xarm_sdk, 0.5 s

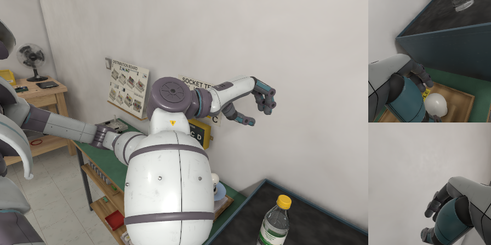R 650 -431 562, 71 -25 -65, 61 -23 76, 25, tips 21 35 153, 30 80 155, 6 81 155. L 587 -265 115, 1 -1 -100, -86 52 -2, 64, tips 21 -15 153, 34 -100 155, 9 -100 154. Base. Camera 190 -689 772, 57 69 -45, 78 -62 4
right.set_servo_cartesian([649.5, -431.1, 561.5, 130.7, -0.5, 70.2])
right.set_gripper_position(177)
right.move_thumb(21.5, 35.5, 153.4)
right.move_index(29.7, 80.4, 154.9)
right.move_middle(5.9, 80.9, 154.8)
left.set_servo_cartesian([586.8, -265.2, 114.5, -179.0, -0.2, -121.2])
left.set_gripper_position(458)
left.move_thumb(21.1, -15.4, 153.4)
left.move_index(33.6, -99.8, 154.5)
left.move_middle(9.1, -99.9, 154.4)
base.move(0.0, 0.0, 0.0)

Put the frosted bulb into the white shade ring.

right.set_servo_cartesian([649.4, -430.5, 561.8, 130.7, -0.5, 70.2])
right.set_gripper_position(182)
right.move_thumb(21.6, 34.6, 153.9)
right.move_index(29.7, 80.6, 154.9)
right.move_middle(5.9, 80.5, 155.1)
left.set_servo_cartesian([585.9, -264.5, 88.7, -179.7, -0.1, -121.2])
left.set_gripper_position(446)
left.move_thumb(21.3, -17.8, 153.4)
left.move_index(33.6, -98.3, 154.7)
left.move_middle(9.1, -98.2, 154.6)
